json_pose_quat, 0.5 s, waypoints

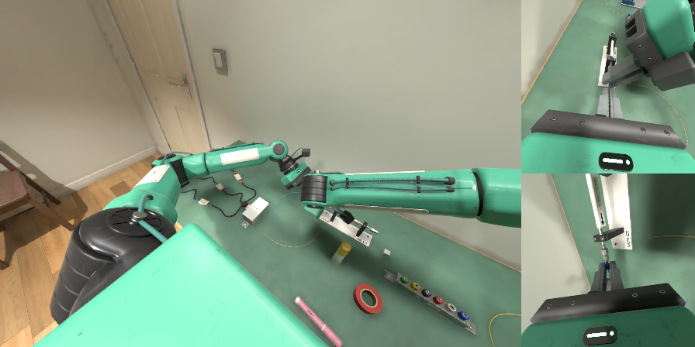R 551 132 64, 59 0 -81, -81 0 -59, 8. L 555 169 66, -2 -82 -57, -100 3 0, 1. Base. Camera 120 55 554, 57 47 -68, 63 -77 0
{"right": {"position": [0.551, 0.132, 0.064], "rotation": [0.220, -0.673, 0.671, -0.219], "gripper": 0.008}, "left": {"position": [0.555, 0.169, 0.066], "rotation": [0.329, 0.619, -0.636, 0.323], "gripper": 0.001}, "base": [0.000, 0.000, 0.000]}

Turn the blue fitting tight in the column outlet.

{"right": {"position": [0.549, 0.132, 0.063], "rotation": [0.320, -0.631, 0.629, -0.322], "gripper": 0.007}, "left": {"gripper": 0.005}}
